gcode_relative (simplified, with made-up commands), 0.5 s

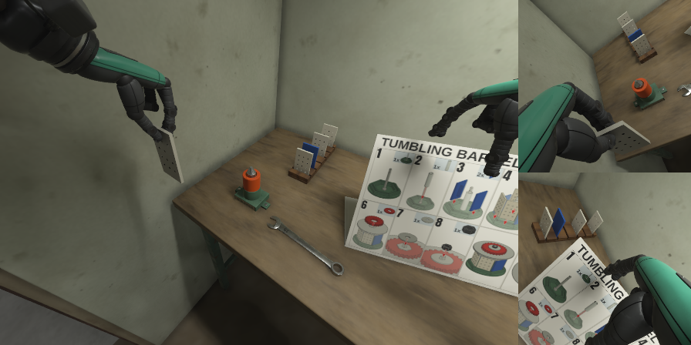R 410 -354 307, 0 0 -100, 100 0 0, 96, tips 15 -12 123, 23 106 124, 6 106 125, -10 40 66, -22 39 60. L 429 173 325, 1 0 -100, -86 50 -1, 1, tips 14 -38 124, 23 -53 126, 6 -55 125, -10 -43 56, -22 -42 51. Base. Head 0 36. Camera 125 2 495, 76 0 -66, 0 -100 0

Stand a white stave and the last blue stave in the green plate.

T2 G91 G1 X0.0 Y0.0 Z0.0 A0.0 B0.0 C0.0 S0.0
M100 (base) -24.6 29.2 7.5
